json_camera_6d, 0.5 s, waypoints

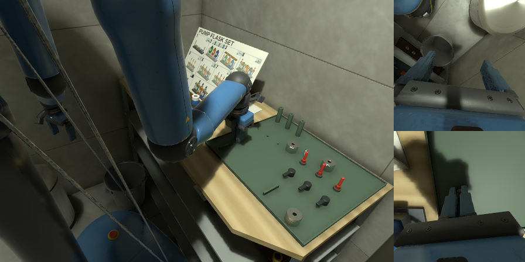R 148 19 859, 13 70 70, 64 49 -60, 11. L -596 15 1075, -2 79 61, -92 -26 30, 94. Base. Camera 1290, 2 -79 -61
{"right": {"position": [0.148, 0.019, 0.859], "rotation": [0.761, -0.522, 0.385, 0.636, 0.486, -0.599], "gripper": 0.011}, "left": {"position": [-0.596, 0.015, 1.075], "rotation": [-0.402, 0.551, -0.731, -0.915, -0.263, 0.305], "gripper": 0.094}, "base": [0.000, 0.000, 0.000]}

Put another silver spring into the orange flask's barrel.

{"right": {"position": [0.123, -0.051, 0.832], "rotation": [0.760, -0.525, 0.383, 0.637, 0.486, -0.598], "gripper": 0.008}, "left": {"position": [-0.596, 0.015, 1.075], "rotation": [-0.402, 0.551, -0.731, -0.915, -0.263, 0.305], "gripper": 0.094}, "base": [0.000, 0.000, 0.000]}
